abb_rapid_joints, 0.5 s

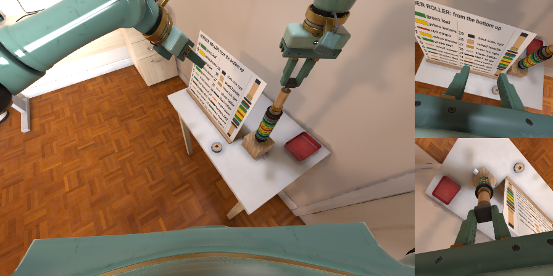R joints 132 44 -120 104 -97 96 -152, 480 -237 1062, -1 0 -100, 11 99 0, 25. L joints 91 28 -73 94 101 -75 -152, 580 12 1069, 35 -55 -76, -84 -54 0, 48. Torso joints 309. Base. Camera 146 -3 1330, 53 -2 -85, -5 -100 0
T_ROB_R: MoveAbsJ [131.9,44.3,-120.2,103.6,-97.2,96.1,-151.9], vmax, fine, tool0;
T_ROB_R: g_MoveTo 25.2;
T_ROB_L: MoveAbsJ [91.2,28.5,-73.2,94.2,100.7,-74.9,-152.0], vmax, fine, tool0;
T_ROB_L: g_MoveTo 48.5;
Set_torso [309.3];
Set_base [0.0,0.0,0.0];

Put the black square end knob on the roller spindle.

T_ROB_R: MoveAbsJ [130.8,44.6,-120.3,104.2,-97.7,94.8,-150.9], vmax, fine, tool0;
T_ROB_R: g_MoveTo 0.0;
